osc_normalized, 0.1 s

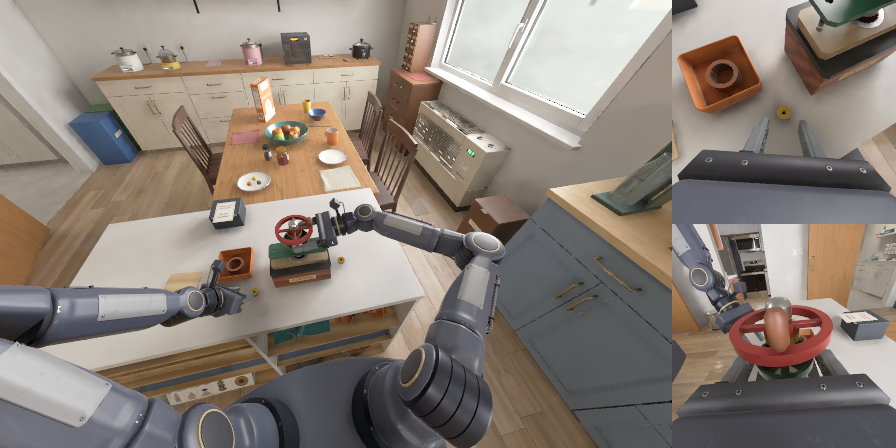R 510 6 179, 3 98 -21, 100 -3 0, 79. L 416 194 70, 47 -30 -83, -55 -84 -1, 42. Base. Camera 51 -17 721, 66 -15 -73, -22 -98 0

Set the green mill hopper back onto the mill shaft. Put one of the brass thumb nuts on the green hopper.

[0.000, 0.000, -0.012, 0.000, 0.000, 0.000, -0.10, 0.000, 0.000, 0.000, 0.000, 0.000, 0.000, 0.24, 0.000, 0.000, 0.000]
